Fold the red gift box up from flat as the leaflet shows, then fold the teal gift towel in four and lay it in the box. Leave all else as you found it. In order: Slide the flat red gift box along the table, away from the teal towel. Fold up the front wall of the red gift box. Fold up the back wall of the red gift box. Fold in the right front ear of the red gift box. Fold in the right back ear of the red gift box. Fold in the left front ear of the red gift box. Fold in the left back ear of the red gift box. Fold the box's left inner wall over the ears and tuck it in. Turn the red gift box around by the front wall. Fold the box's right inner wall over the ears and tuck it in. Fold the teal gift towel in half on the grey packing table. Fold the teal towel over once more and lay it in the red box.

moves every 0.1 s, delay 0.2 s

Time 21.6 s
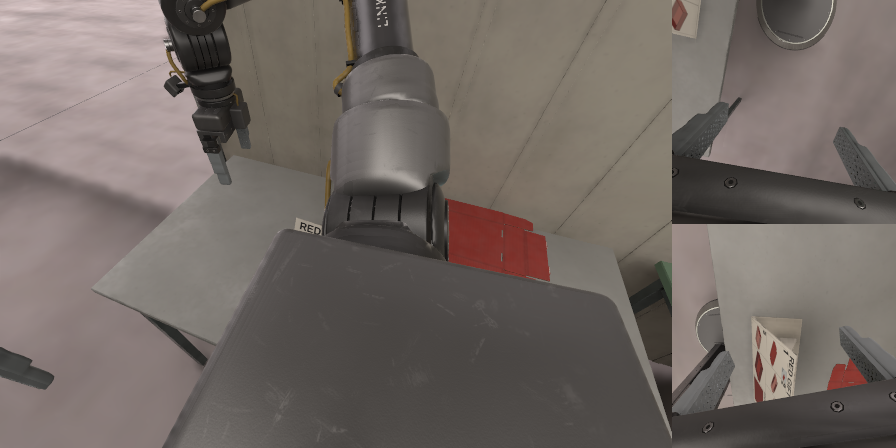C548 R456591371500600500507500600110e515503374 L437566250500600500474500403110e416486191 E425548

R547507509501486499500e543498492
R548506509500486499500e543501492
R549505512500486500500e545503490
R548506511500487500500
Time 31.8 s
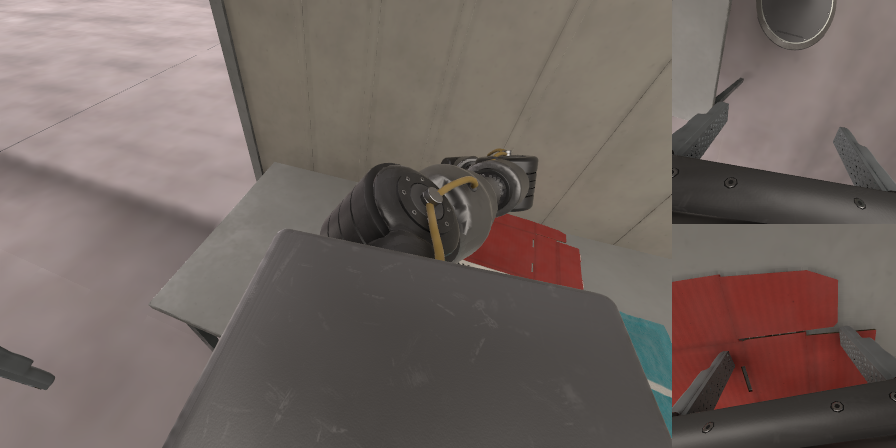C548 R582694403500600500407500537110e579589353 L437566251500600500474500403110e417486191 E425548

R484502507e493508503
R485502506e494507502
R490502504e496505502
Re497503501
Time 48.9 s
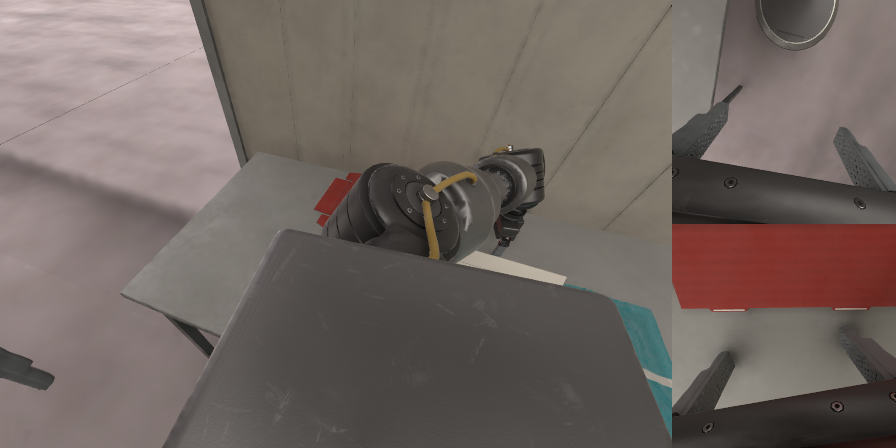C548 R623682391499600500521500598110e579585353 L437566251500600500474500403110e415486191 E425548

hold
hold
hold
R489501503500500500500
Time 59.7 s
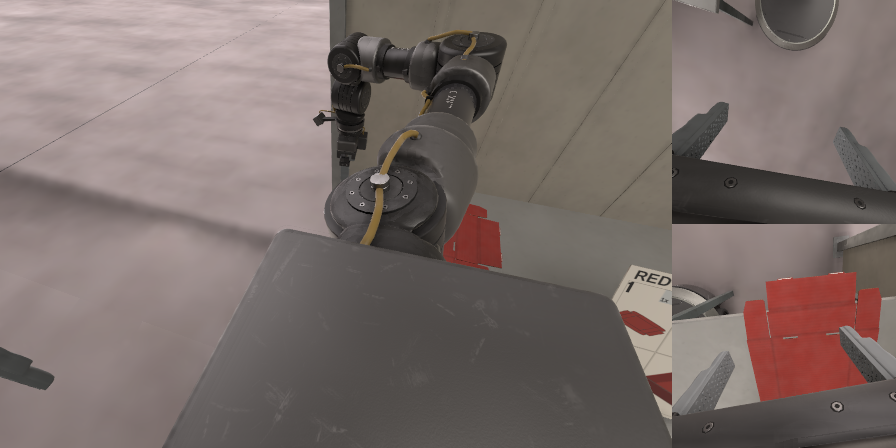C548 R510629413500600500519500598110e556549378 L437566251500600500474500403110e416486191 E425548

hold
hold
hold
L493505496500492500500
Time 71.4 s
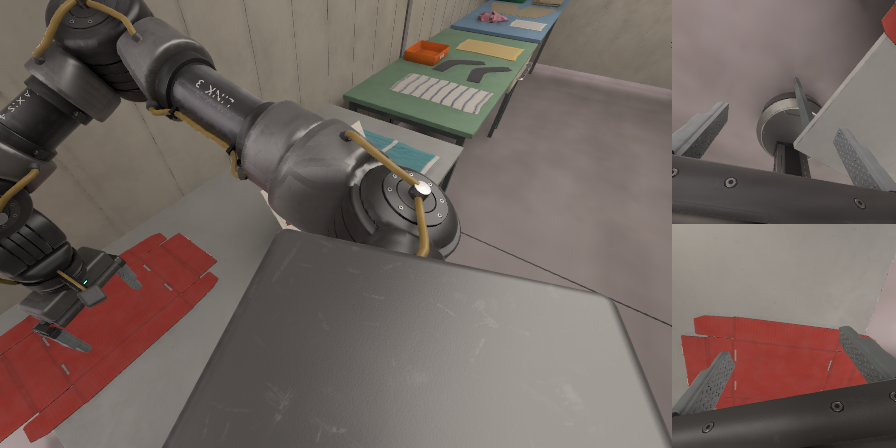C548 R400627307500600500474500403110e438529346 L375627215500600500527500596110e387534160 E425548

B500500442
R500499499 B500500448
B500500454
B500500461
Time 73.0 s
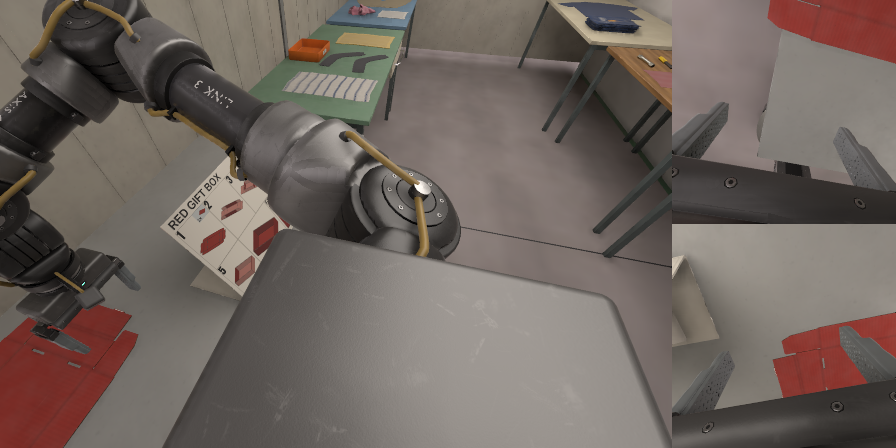C548 R400627306500600500474500403110e438529346 L375627214500600500527500596110e387534160 E425548

hold
E505501
E524503
E553505
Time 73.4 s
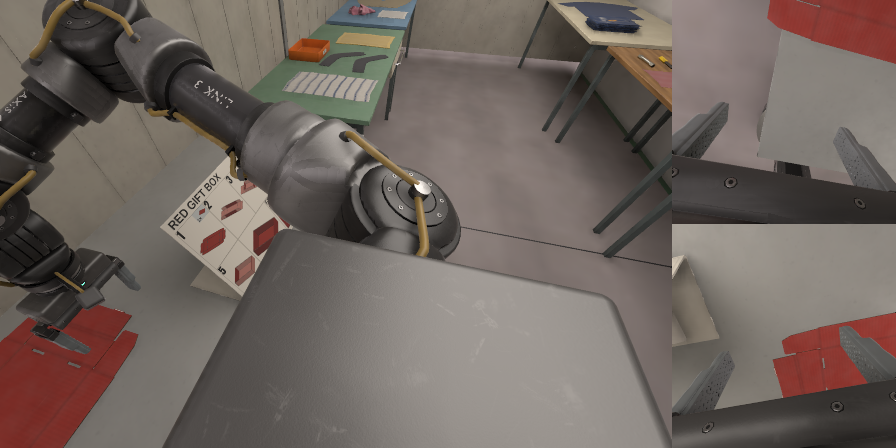C548 R400627306500600500474500404110e438529346 L375627215500600500527500596110e387533160 E425548

E587508
E618511
E642513
E655514
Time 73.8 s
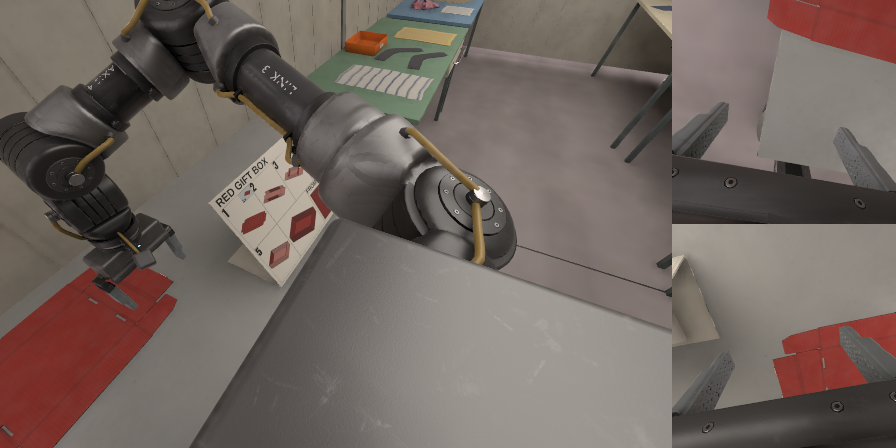C550 R420627327500600500453500412110e466529357 L375626244500600500548500588110e374533188 E438549

E658515
E649514
E631512
E602509
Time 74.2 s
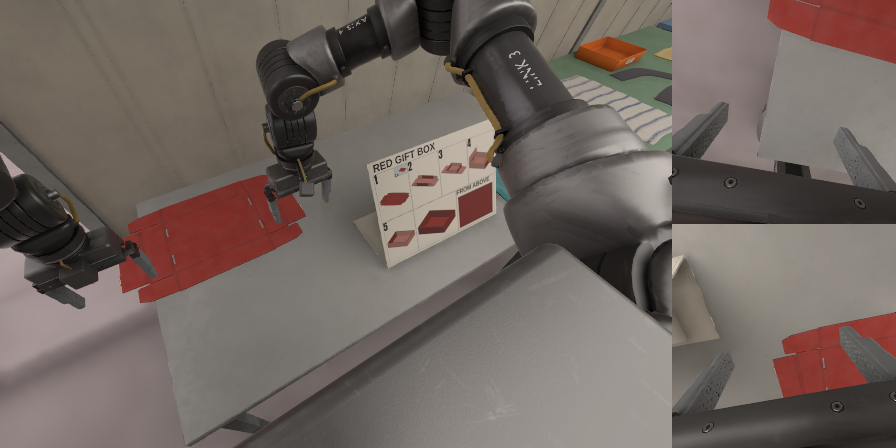C553 R503625357500600500407500464110e557528350 L414625323500600500593500536110e377532281 E479553

E566506
hold
hold
hold
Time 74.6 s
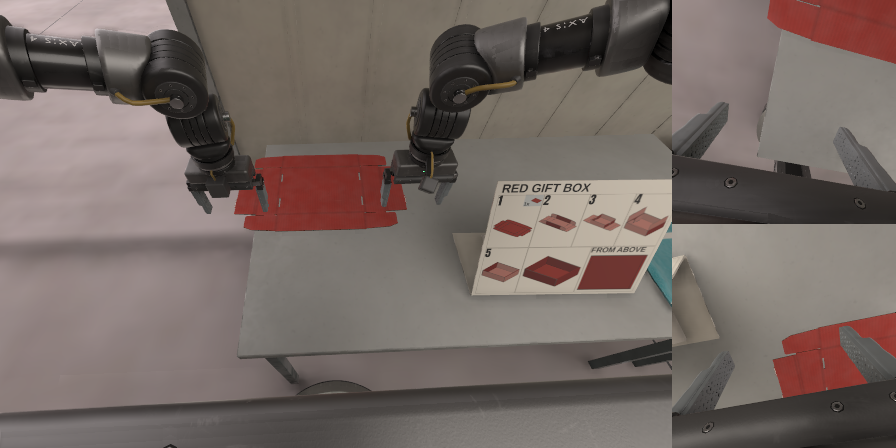C555 R547625349500600500400500499110e595527324 L452625348500600500600500501110e403531322 E499555

hold
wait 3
R500503500e500503500 L500503500e500503500
R500510500e500510500 L500510500e500510500
R500520500e500519500 L500520500e500519500
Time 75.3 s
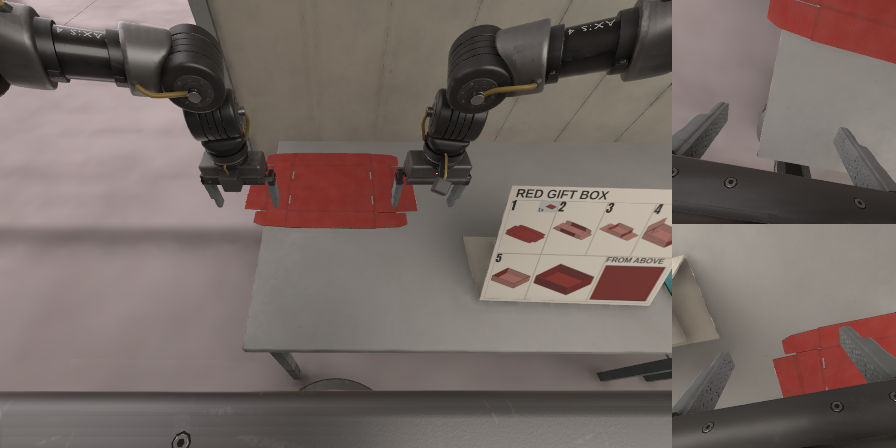C555 R549625349500600500400500500110e597527322 L454625349500600500600500499110e404531323 E500555

R500527500e500526501 L500527500e500526500
R500530500e500528501 L500530500e500528501
R500527500e500526501 L500527500e500526501
R500523500e500523500 L500523499e500523500
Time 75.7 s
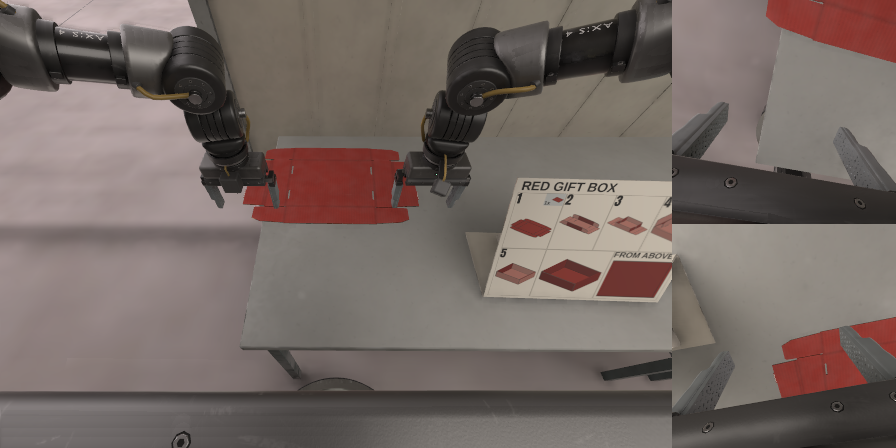C555 R549626349500600500400500500110e596528323 L454626349500600500600500499110e404532323 E500555

R500515499e501518498 L500516499e499519499
R500508499
hold
hold
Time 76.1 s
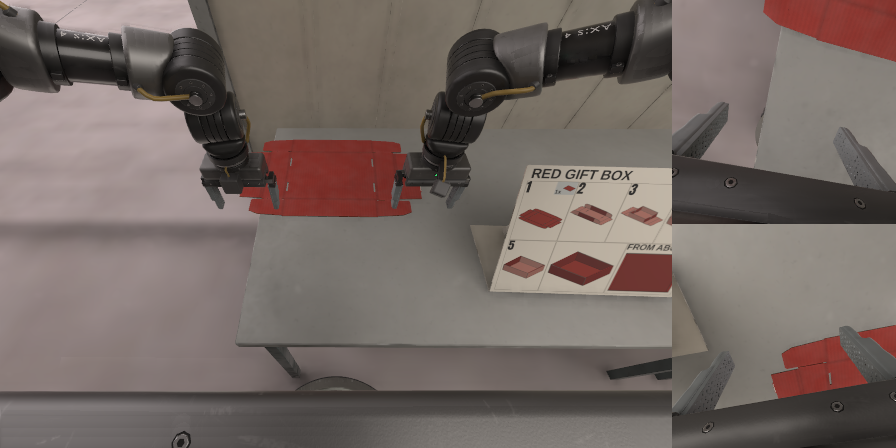C555 R549625348500600500400500500110e597527322 L453625348500600500600500499110e404531323 E500555

hold
hold
R500500500 L502502503
L509508513502500500500
L517515524505500500500
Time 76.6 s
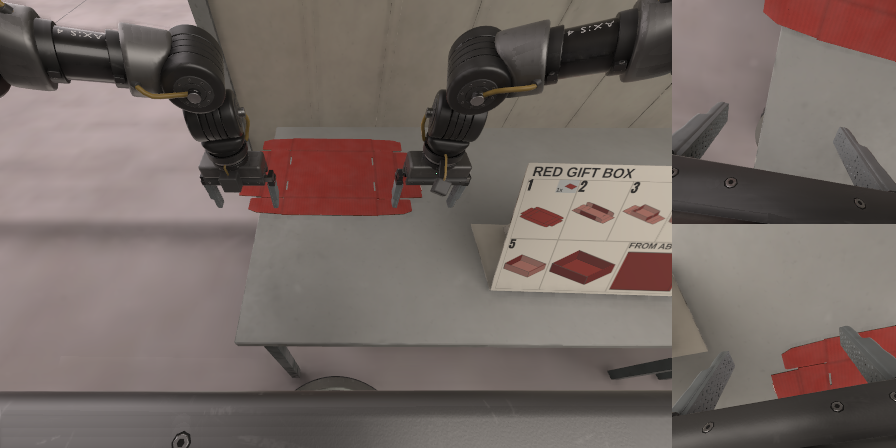C555 R549625349500600500400500500110e597527322 L454625348500600500600500499110e404531323 E500555

L523520532506500500500
L525521535506500500500
L524521535506500500500
L524521534507500500500
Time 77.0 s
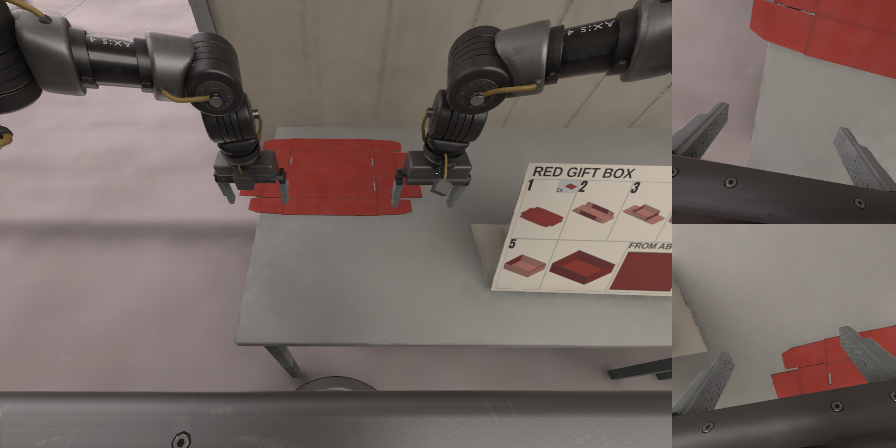C555 R549625349500600500400500500110e597527322 L460630358500600505600500499110e414537327 E500555

L524520534507500500500
L524520533507500500500
L524520534507500499500
L524521534507500499500
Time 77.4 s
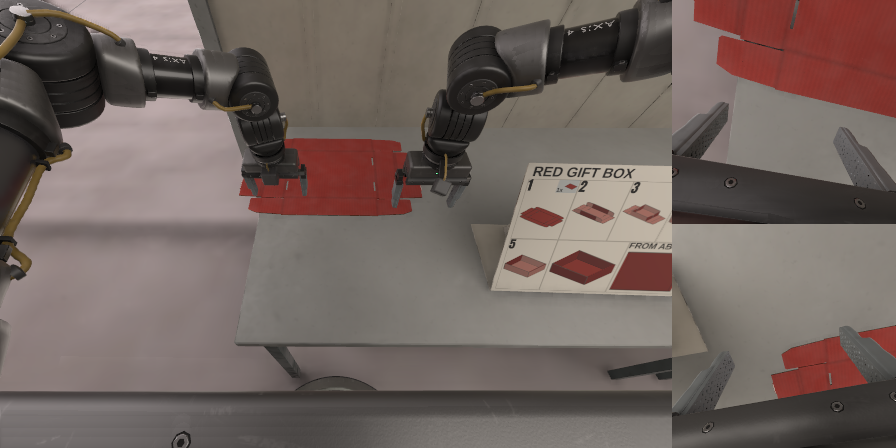C555 R549625349500600500400500500110e597527322 L468637369500599512600500499110e423542330 E500555

L524521535507500500500
L524521534507501500500
L519525528
L514528521503500500500
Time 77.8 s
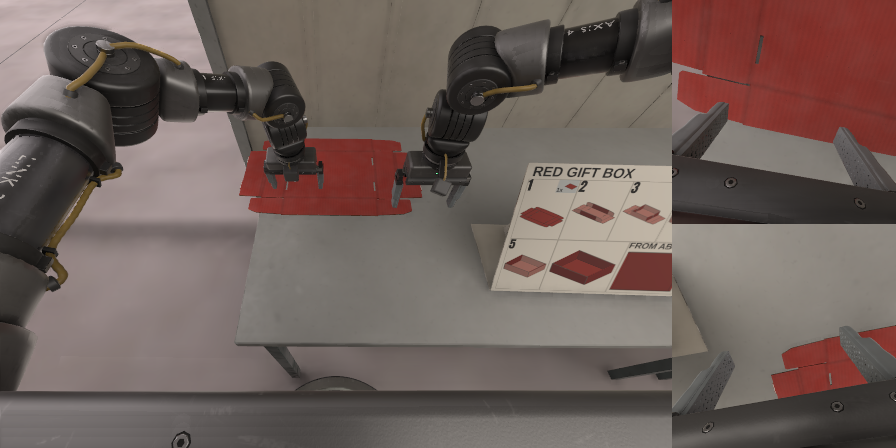C555 R549625348500600500400500500110e597527322 L477645382500598520600500499110e436550331 E500555

L510531517
L509530516
L507522511
L504513505
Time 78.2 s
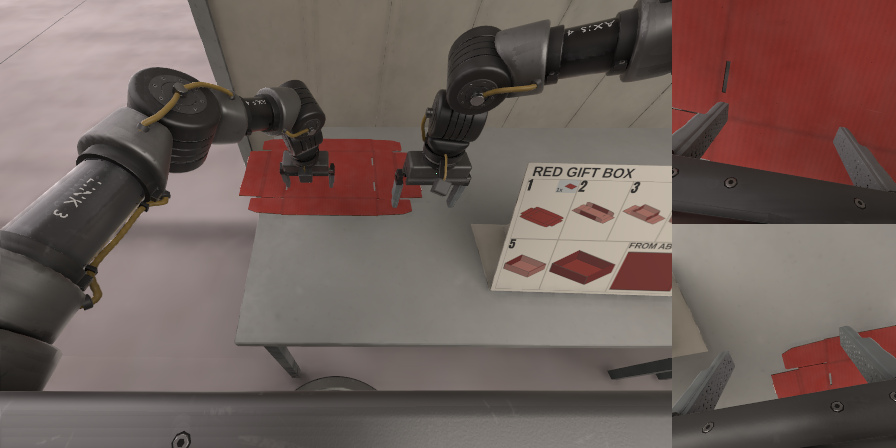C555 R548625348500600500400500500110e596527322 L483655391500597524600500499110e450561329 E500555

L501506501
L499506499
L499505500
L499506500
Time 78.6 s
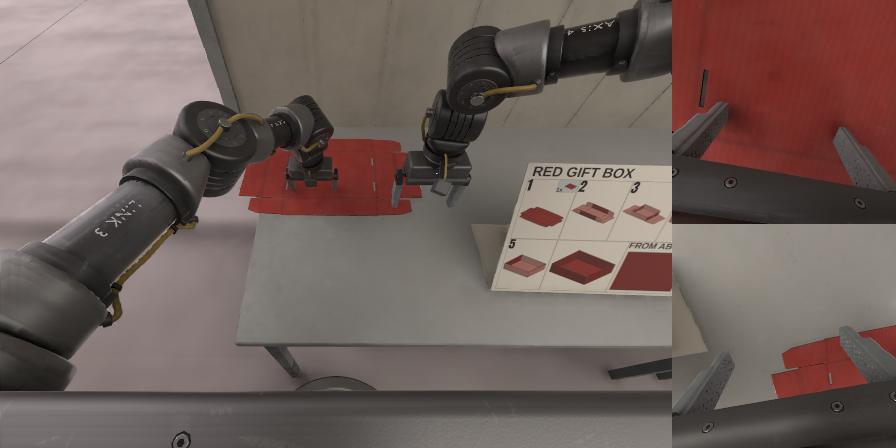C555 R548625348500600500400500500110e596527322 L485662394500597524600500499110e458569327 E500555

hold
hold
hold
L499507494
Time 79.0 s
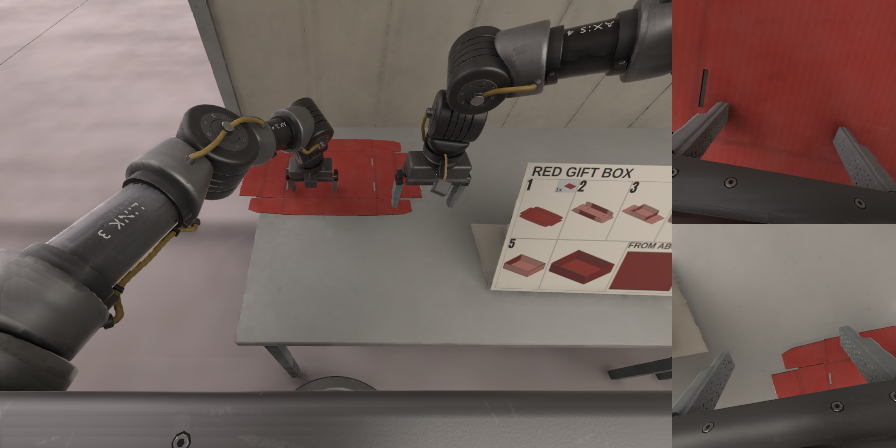C555 R548625349500600500400500500110e596527323 L485663394500597525600500499110e458570327 E500555

L499506488
L499507483
L499506481
L500506481e481500503
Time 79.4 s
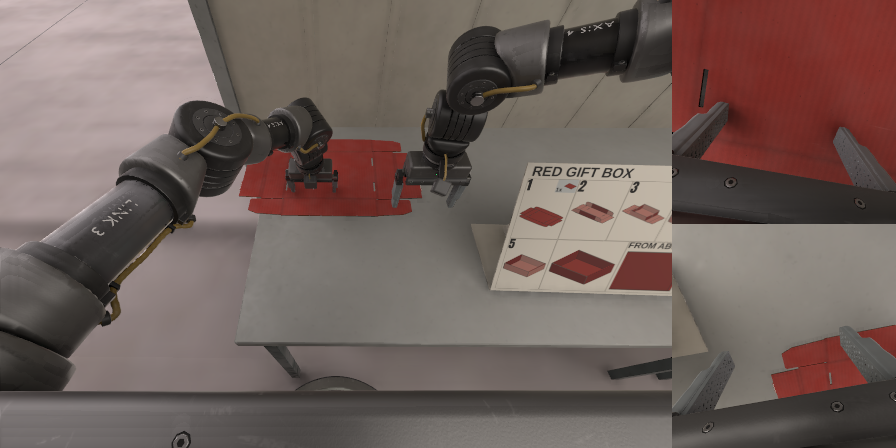C555 R548625349500600500400500500110e596527323 L485662393500597525600500499110e455568328 E500555

L500506481
L500506482
L499506481
L499506481
